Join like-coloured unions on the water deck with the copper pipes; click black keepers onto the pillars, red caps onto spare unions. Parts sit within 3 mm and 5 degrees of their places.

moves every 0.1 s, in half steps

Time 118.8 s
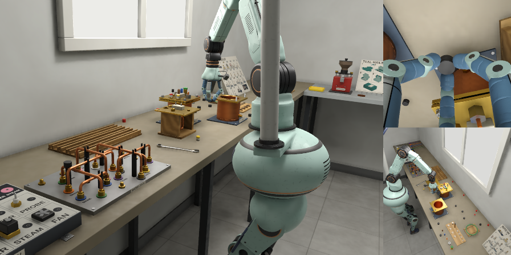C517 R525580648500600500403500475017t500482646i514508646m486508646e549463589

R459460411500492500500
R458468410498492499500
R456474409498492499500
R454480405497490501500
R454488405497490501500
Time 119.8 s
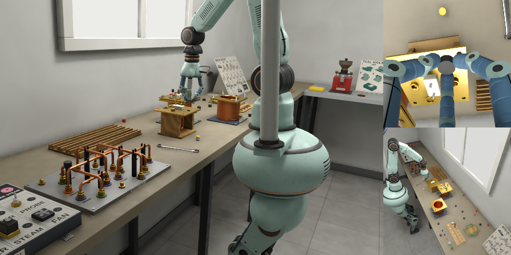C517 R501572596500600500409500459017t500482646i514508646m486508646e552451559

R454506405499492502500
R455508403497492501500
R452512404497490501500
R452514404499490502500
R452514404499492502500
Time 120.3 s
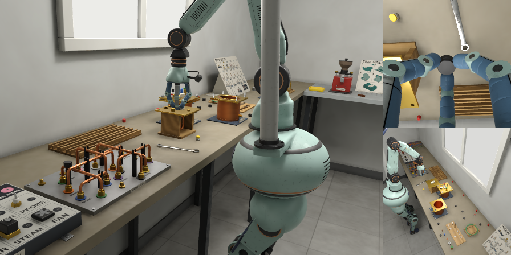C517 R489575570500600501412500452017t500482646i514508646m486508646e549452554

R453512402497492501500
R452514404497490501500
R452514404499490502500
R452514404499492502500
R453514402497492501500
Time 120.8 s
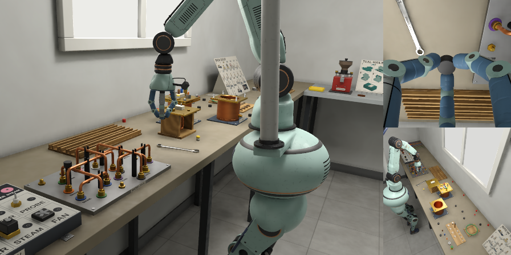C517 R476578543500600501416500445017t500482646i514508646m486508646e539455549

R453514402497490501500
R452514404499490502500
R452516404499492502500
R453514402497492501500
R453512402498492499500
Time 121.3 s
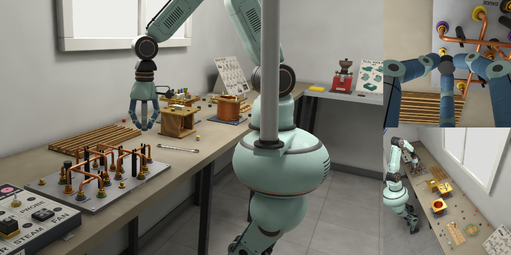C517 R465581519500600500421500439017t500482646i514508646m486508646e526461539

R452512404500490500500
R454512405499490502500
R457514404497492501500
R457516404497492501500
R454518405499492502500
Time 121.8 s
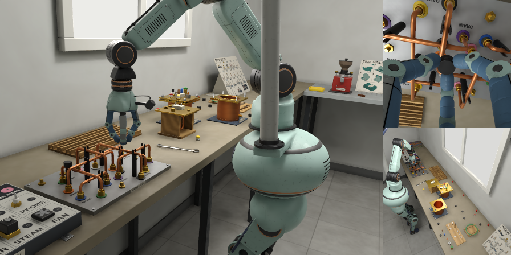C517 R452585490501600500427501432017t500482646i514508646m486508646e514471525

R454520405499490502500
R458522410499490502500
R463522421499492502500
R472526442
R484536467499498502500
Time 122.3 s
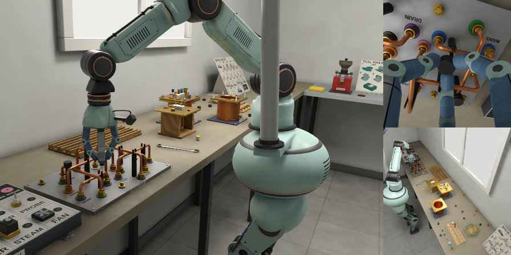C517 R442591471501600500431501427017t500482646i514508646m486508646e505486511

R494532488i494495497m506495497
hold
R502502501
R500500500
hold
R501502498
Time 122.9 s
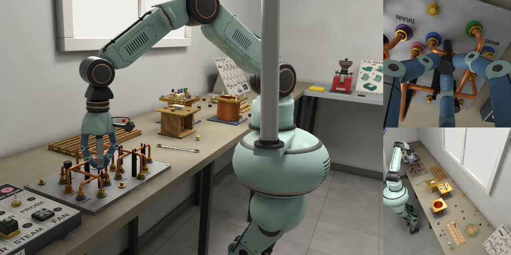C517 R441595469500600500432500427017t500482646i514508646m486508646e504489510

R501506498
R499510497
R499512497
R500512500
R500512500
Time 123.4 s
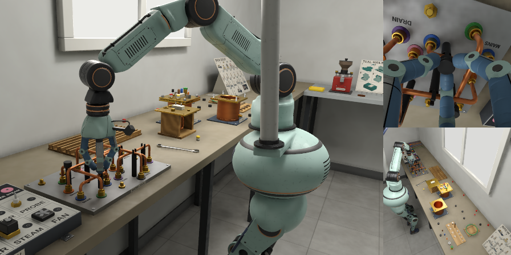C517 R441597468500600500432500427017t500482646i514508646m486508646e503490509

R500510500
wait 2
Rt500504499i495497498m504497498
Rt500501499i498499499m501499499
Rt500499500i501501500m499501500
Rt500497500i503502500m497502500
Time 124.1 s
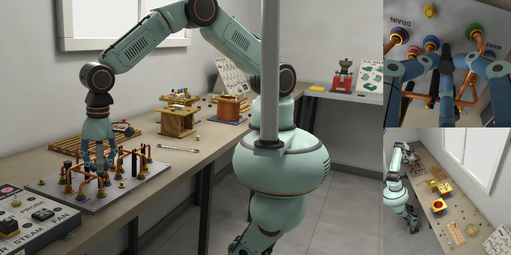C517 R441599468500600500432500427019t500481647i515508646m485508646e503490509

Rt500497500
hold
Ri502501500m498501500
hold
R500496500
R502482501i501501501m499501501
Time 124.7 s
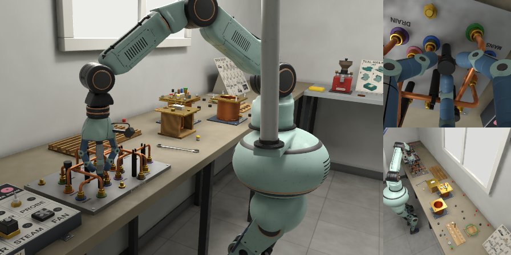C517 R441599468500600500432500427026t500478647i518510646m482510646e503490509

R503470502
R503478502
R500492500
hold
hold
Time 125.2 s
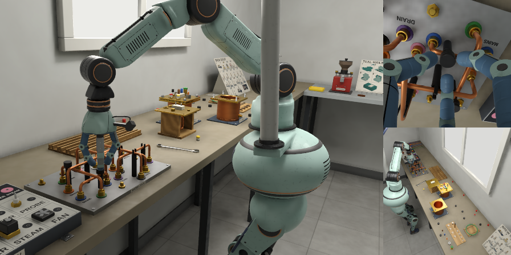C517 R442594469500600500432500427028t500478647i519511647m481511647e504488510

Rt500505500i495497500m505497500
hold
Rt500505500i495497500m505497500
Rt500505500i495497499m505497499
Rt500505500i495497500m505497500
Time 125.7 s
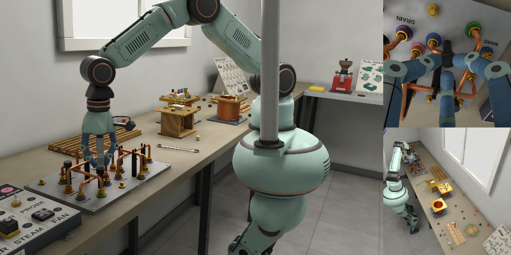C517 R442594469500600500432500427015t500484647i513508647m487508647e504488510

Rt500505500i495497500m505497500
Rt500505500i496497500m504497500
Rt500505500i495497500m505497500
Rt500505500i495497500m505497500
Rt500505500i495497500m505498500
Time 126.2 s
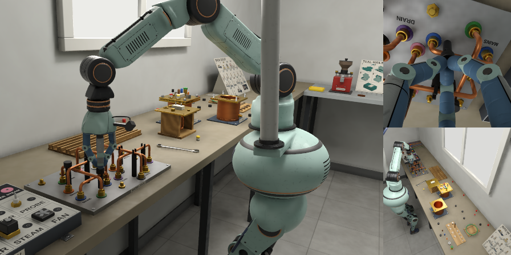C517 R442594469500600500432500427001t500492647i507504647m493504648e504488510

Rt500505498i494496496m507496496
R500506500t500505498i493496496m507496496
R500514500t500506497i493496496m507496496
R500520500
R502526501t500510495i488493493m512493493
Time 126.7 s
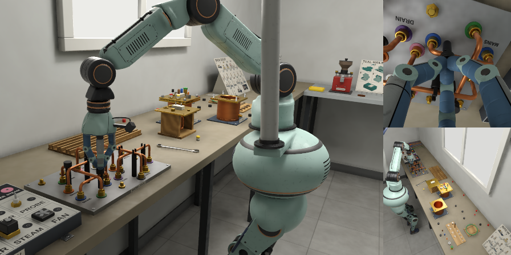C517 R442595469499600500432499427000t500493647i506503647m494503647e504488510

R500536500t500520488i475486482m525486482
R500544500t500529480i466481468m534480468
Rt500529479i466481467m535480467
Rt500528480i466481468
R500528500m534481468
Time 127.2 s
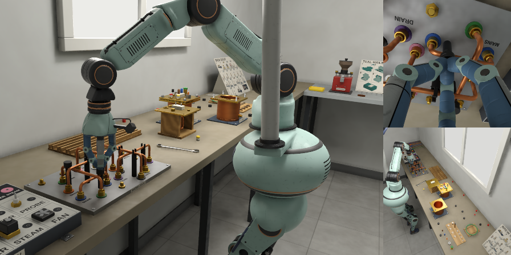C517 R442596469499600499432499427000t500494646i505503646m495503646e504489510

R500514500
R500500500
R500488500
R500486500
hold
